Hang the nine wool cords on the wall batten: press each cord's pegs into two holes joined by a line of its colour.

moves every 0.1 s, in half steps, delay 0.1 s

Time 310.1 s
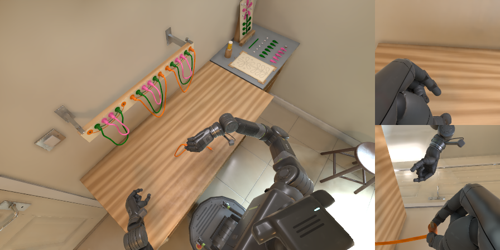C562 R494706332424563516458471414002t514534624i516558626m507545564r490543557l478541552e607718348 L442732283535571561587500450018t515476625i515430626m507457574r490460566l479461560e478743184

hold
hold
R500500500
hold
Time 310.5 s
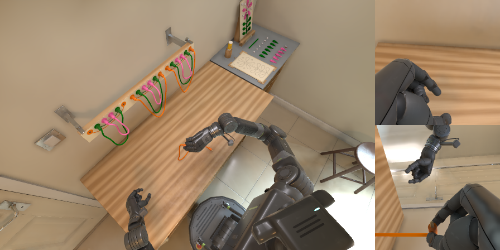C562 R493705332424563516458471414002t514534624i516558626m507545564r490543557l478541552e604718349 L442733283535571561587500450018t515476625i515430626m507457574r490460566l479461560e478743184

hold
R500500500
hold
hold
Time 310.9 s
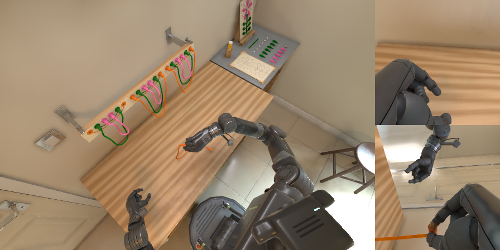C562 R493705332424563516458470414002t514534624i516558626m507545564r490543557l478541552e604718348 L442733283535571561587500450018t515476625i515430626m507457574r490460566l479461560e478743184

hold
hold
hold
R480464483496504502500 L503508505
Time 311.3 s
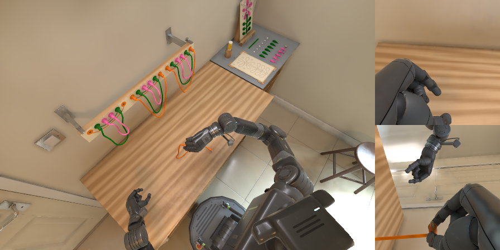C562 R493705332424563516458470414002t514534624i516558626m507545564r490543557l478541552e604718348 L442733283535571561587500450018t515476625i515430626m507457574r490460566l479461560e478743184

R458428468493506504500 L506516511
R447406458491506505500 L507522514
R448404460489504506500 L506522512
R453402461489504506500 L508520512
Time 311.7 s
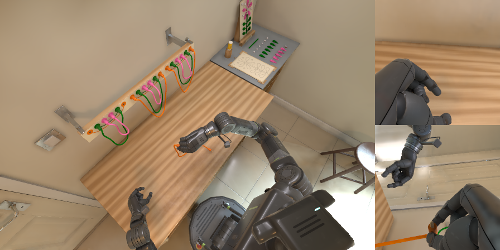C562 R485692326423562515456465417002t514534624i516558626m507545564r490543557l478541552e593716351 L443736286535571561587500450018t515476625i515430626m507457574r490460566l479461560e480744185

R457400464491506505500 L509520513
R459398465491506505500 L509520513
R459398465489506506500 L509520513
R460398467489506506500 L509520513
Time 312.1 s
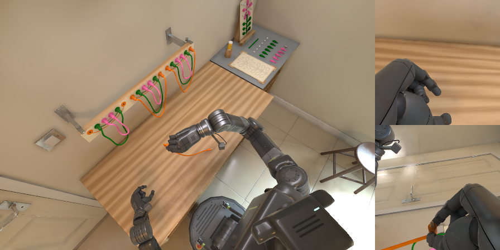C562 R476672319422561514454459421002t514534624i516558626m507545564r490543557l478541552e574707355 L444740288535571561587500450018t515476625i515430626m507457574r490460566l479461560e482745186

R461402468491504505500 L509520513
R466410473491504505500 L509518513
R472422476492506506500 L507518514
R485438485490506507500 L509520513
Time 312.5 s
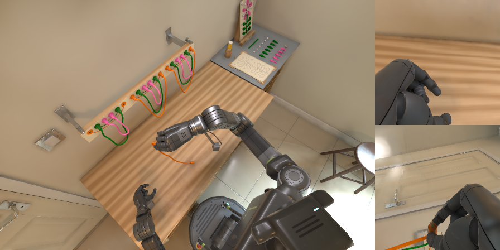C562 R468653313421560513452452426002t514534624i516558626m507545564r490543557l478541552e558695354 L446745291535571561587500450018t515476625i515430626m507457574r490460566l479461560e485747188

R497454495489506506500 L509520513
R503466501489506506500 L510520515
R504472500489506506500 L510520515
R504478498489504506500 L512520514
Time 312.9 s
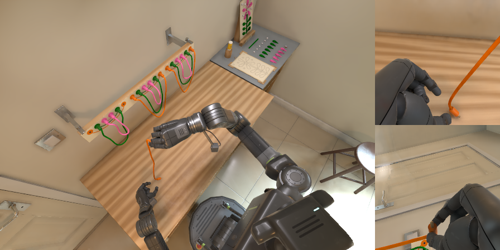C562 R467644312419558512451445432002t514534624i516558626m507545564r490543557l478541552e553690353 L447749294535571561587500450018t515476625i515430626m507457574r490460566l479461560e487748189

R502482499492504506500 L509520513
R502486499491506505500 L509518513
R502486499491506505500 L509518513
R502484499493504504500 L509520513
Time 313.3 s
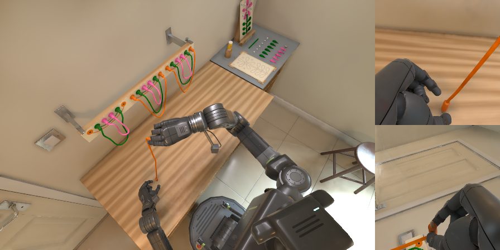C562 R467641312418556511451439438002t514534624i516558626m507545564r490543557l478541552e552690353 L449753297535571561587500450018t515476625i515430626m507457574r490460566l479461560e489749191

R502484499495504503500 L509520513
R502476499496502502500 L508516512
R504470498 L506514508
R504462498 L504510507
